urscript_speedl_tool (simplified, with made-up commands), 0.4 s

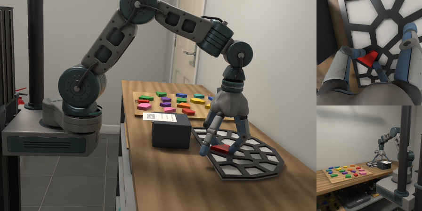R 219 329 851, 0 100 0, 77 0 -64, 37, tips 0 -27 158, 114 0 147, 0 29 158, -114 0 147. Base. Camera 359, 2 26 97, 100 -9 0

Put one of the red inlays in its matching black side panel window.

speedl(in_tool([0.000, -0.008, -0.027, 0.00, 0.00, 0.00]), a=5)
rq_move(193)
set_thumb([0.000, -0.003, 0.000])
set_index([0.005, 0.000, -0.004])
set_middle([0.000, 0.000, 0.000])
set_ring([-0.005, 0.000, -0.004])
set_base([0.000, 0.000, 0.000])
